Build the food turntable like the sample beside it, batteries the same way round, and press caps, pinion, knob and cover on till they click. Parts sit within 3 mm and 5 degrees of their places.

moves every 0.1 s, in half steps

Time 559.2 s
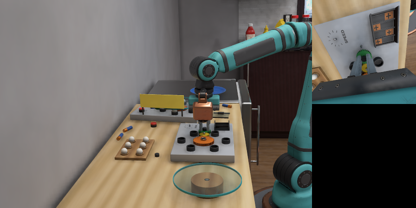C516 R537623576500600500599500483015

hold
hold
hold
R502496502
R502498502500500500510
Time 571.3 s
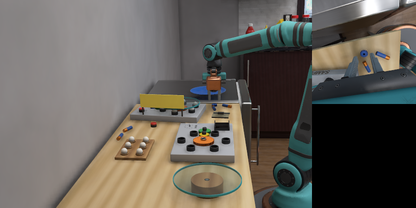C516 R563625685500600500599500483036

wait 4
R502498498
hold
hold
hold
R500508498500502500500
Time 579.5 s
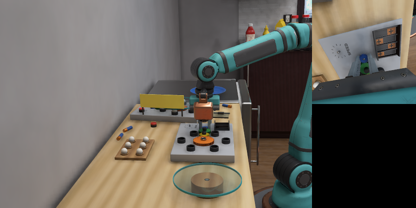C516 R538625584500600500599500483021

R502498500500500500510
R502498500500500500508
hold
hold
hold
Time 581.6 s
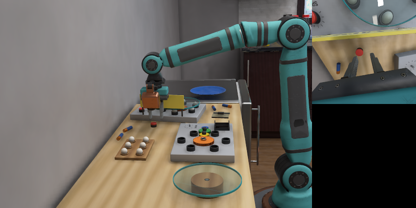C516 R491623620500600500599500483036

R477500520
hold
hold
hold
R502510500
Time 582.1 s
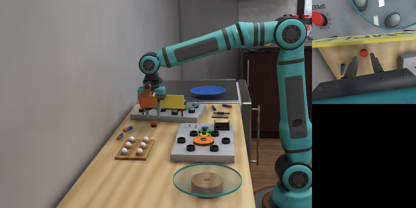C516 R488623622500600500599500483036

R502522500
R502536500
R500540500
R502536500
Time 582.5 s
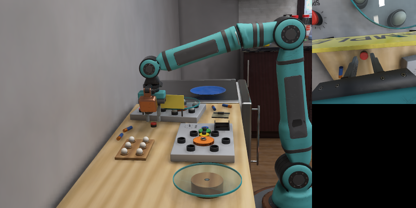C516 R488628622500600500599500483036

R502528500
R502516500
R502506500500500500463
hold
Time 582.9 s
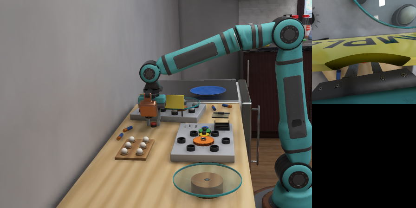C516 R488632622500600500599500483033

hold
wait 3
R506488497
R513476492
R533454478
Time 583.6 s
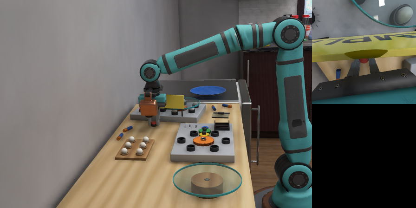C516 R489630622500600500599500483024

R554440462
R581436441
R603442425
R619460413
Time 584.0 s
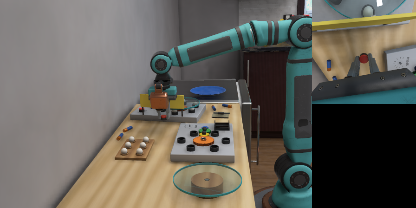C516 R502621612499600501599501483024

R626478409
R618494417
R600502430
R572506449
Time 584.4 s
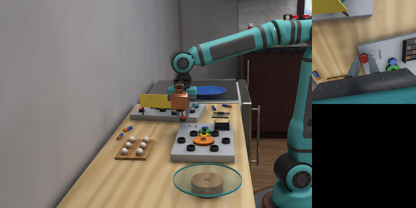C516 R518619600499600501599501483024

R549504465
hold
R513500492
hold
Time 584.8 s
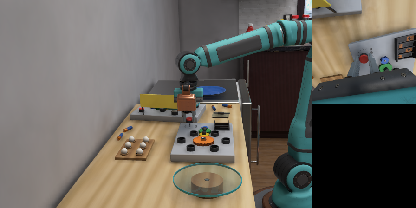C516 R524620596500600500599500483024

hold
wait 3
R502502500
R502506500
R502508500
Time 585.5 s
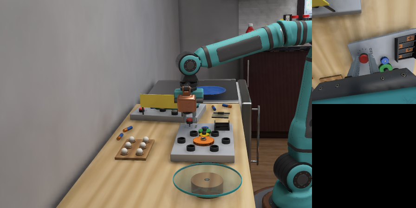C516 R525621595500600500599500483024

R500510502
R500514502
R502516502
R502514500
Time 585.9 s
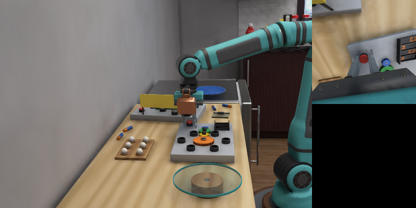C516 R525623596500600500599500483024

hold
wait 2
R502506500
R502516500
R502524500
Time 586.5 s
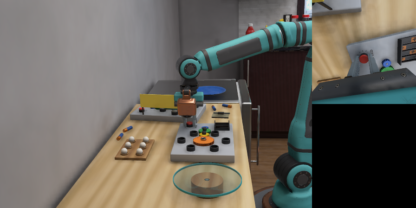C516 R525624595500600500599500483024

R502530500
hold
R502530500
R502528500
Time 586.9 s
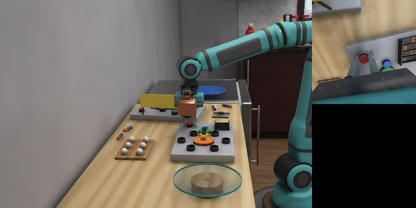C516 R525625595499600500599501483024

hold
hold
R502516500
R502506500
R502500500
R502494500
R502492500
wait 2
R502494500
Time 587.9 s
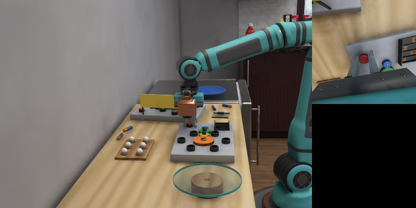C516 R525625595500600500599500483024

R502498500500500500510
R502498500500500500508
hold
hold
R502498500
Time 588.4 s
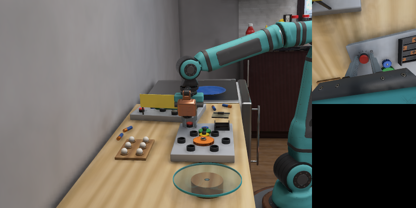C516 R525625595500600500599501483032

R502490500
R502482500
R500470500
R494464501
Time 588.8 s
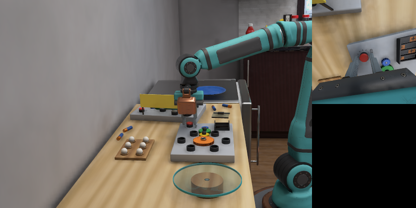C516 R524622595500600500599500483032

R478464500
R455474500500502502500
R422486497501502504500
R394496496501502508500
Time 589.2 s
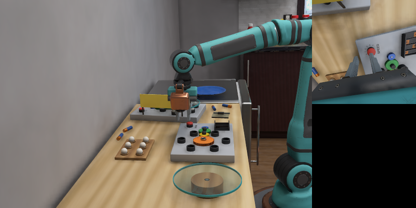C516 R516618595498600500598502482032

R365504494502502510500
R346508493502504512497
R334512494502504512500
R330514495502504512500
